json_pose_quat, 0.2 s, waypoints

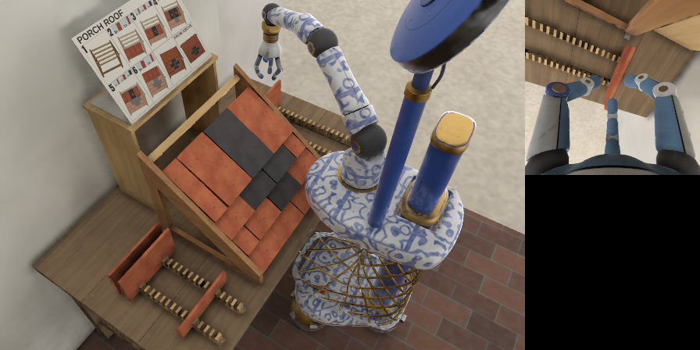R 581 -251 1007, -2 15 -99, 99 -16 -5, 40, tips 0 -28 146, 24 14 147, -24 14 147. Base. Camera -187 1008 2173, 34 -53 -78, -85 -53 -1
{"arm": {"position": [0.581, -0.251, 1.007], "rotation": [0.066, -0.760, -0.646, -0.040], "gripper": 0.040, "thumb": [0.000, -0.028, 0.146], "index": [0.024, 0.014, 0.147], "middle": [-0.024, 0.014, 0.147]}, "base": [0.000, 0.000, 0.000]}

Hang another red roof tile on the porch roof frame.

{"arm": {"position": [0.600, -0.284, 0.962], "rotation": [0.034, -0.741, -0.670, -0.024], "index": [0.025, 0.014, 0.147]}}
